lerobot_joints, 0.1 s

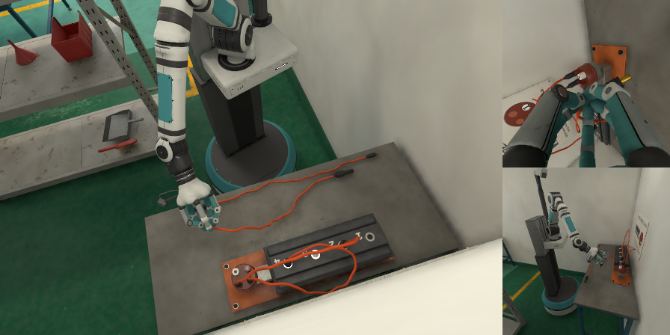R joints 51 28 115 101 35 115, 566 -393 1018, 81 -10 -59, -11 95 -30, 4, tips 0 -6 140, 11 -9 143, 10 9 143, -3 9 142, -14 -4 145. Torso joints 704. Base. Camera 853 -335 1828, -42 16 -89, 52 85 -9
{"j1.pos": 50.6, "j2.pos": 28.1, "j3.pos": 114.6, "j4.pos": 101.1, "j5.pos": 34.9, "j6.pos": 115.3, "grip.pos": 2, "thumb_x.pos": 0.0, "thumb_y.pos": -6.5, "thumb_z.pos": 140.0, "index_x.pos": 10.6, "index_y.pos": -8.5, "index_z.pos": 143.5, "middle_x.pos": 9.6, "middle_y.pos": 8.8, "middle_z.pos": 143.3, "ring_x.pos": -2.8, "ring_y.pos": 9.5, "ring_z.pos": 142.3, "little_x.pos": -13.8, "little_y.pos": -3.6, "little_z.pos": 144.6, "t1.pos": 703.7, "forward.pos": 0.0, "left.pos": 0.0, "turn_left.pos": 0.0}

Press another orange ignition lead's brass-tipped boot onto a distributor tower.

{"j1.pos": 47.9, "j2.pos": 30.4, "j3.pos": 116.0, "j4.pos": 119.1, "j5.pos": 43.1, "j6.pos": 109.9, "grip.pos": 12, "thumb_x.pos": 0.0, "thumb_y.pos": 9.4, "thumb_z.pos": 127.8, "index_x.pos": -20.2, "index_y.pos": 6.6, "index_z.pos": 114.6, "middle_x.pos": -12.2, "middle_y.pos": -17.0, "middle_z.pos": 114.6, "ring_x.pos": 12.5, "ring_y.pos": -16.3, "ring_z.pos": 114.8, "little_x.pos": 20.7, "little_y.pos": 6.5, "little_z.pos": 113.8, "t1.pos": 703.7, "forward.pos": 0.0, "left.pos": 0.0, "turn_left.pos": 0.0}
